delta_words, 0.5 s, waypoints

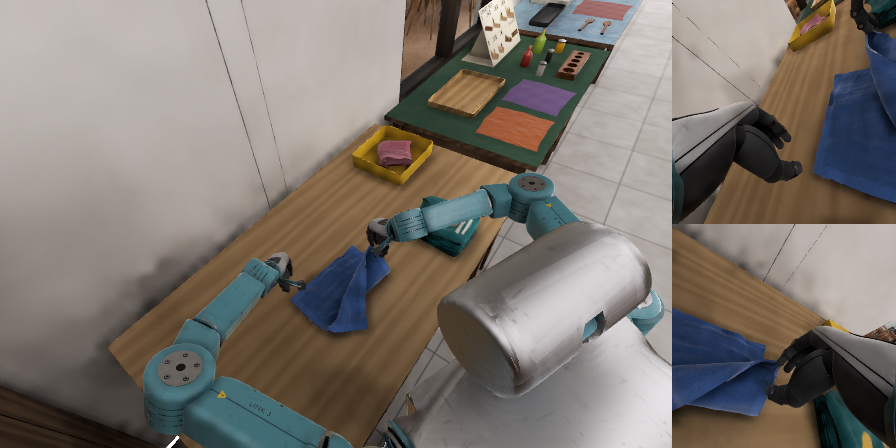R 66 806 612, -5 100 -2, -40 0 92, 33, tips 15 23 124, 21 71 125, 4 71 126. L -193 809 513, 5 100 3, 6 3 -100, 33, tips 15 -23 124, 21 -71 126, 4 -71 125. Base. Camera 1719, -5 75 66, 100 7 0

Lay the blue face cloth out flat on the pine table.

R right 3 near 5 cw 4 close 1t500500500i500500500m500500499 L right 0t500500500i500499499m500500500 B501469532
